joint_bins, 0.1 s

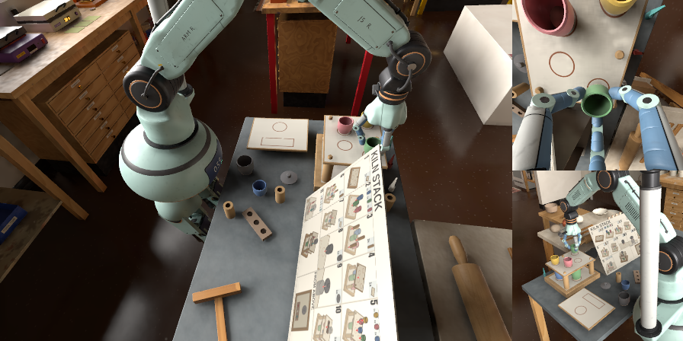R joints -1 39 84 0 53 22, 570 12 174, -1 0 -100, 93 -36 -1, 40, tips 0 -28 146, 24 14 147, -25 14 146. Torso joints 312. Base. Camera 386 -554 705, -18 62 -76, 98 18 -9

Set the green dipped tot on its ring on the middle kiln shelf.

128 129 128 128 128 128 45 128 128 128 128 128 128 128 128 128 128 128 128 128
